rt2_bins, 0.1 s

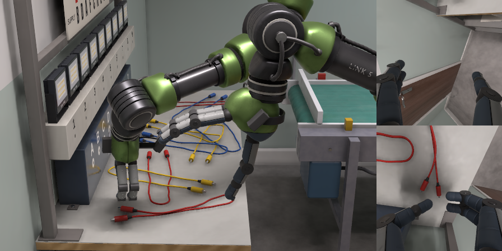R 560 -3 62, 7 6 -100, -30 95 3, 22, tips 0 -20 129, 12 20 130, -12 19 130. L 389 252 260, 71 7 -70, -70 -7 -71, 126, tips 0 75 145, 12 -74 147, -12 -74 147. Base. Camera 367 1064 645, 5 -93 -37, -100 -4 -2

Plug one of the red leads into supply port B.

0 128 129 119 126 127 130 209 128 128 128 128 128 128 128 128 128 128 128 128 128 128 128 0 128 128 128 128 128 128 128 128 128 128 128 128
